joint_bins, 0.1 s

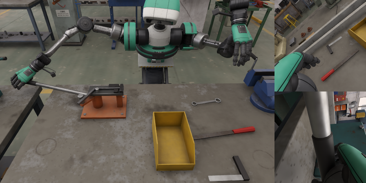R joints -6 116 -35 62 -115 5 -149, 415 -869 53, -6 -70 -71, 97 -22 14, 24, tips 14 25 124, 21 65 125, 4 64 125, -12 65 122, -28 67 109. L joints 104 39 -34 86 57 -115 26, 564 268 327, 1 0 -100, -100 -1 -1, 96, tips 15 12 123, 21 -106 124, 4 -106 125, -13 -107 122, -28 -104 102. Torso joints 162. Camera 1270 -164 707, -77 1 -64, 1 100 0

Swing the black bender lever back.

128 128 128 128 128 128 128 24 128 128 128 128 128 128 128 128 128 128 128 128 128 128 128 128 128 128 128 128 128 128 255 128 128 128 128 128 128 128 128 128 128 128 128 128 128 128 128
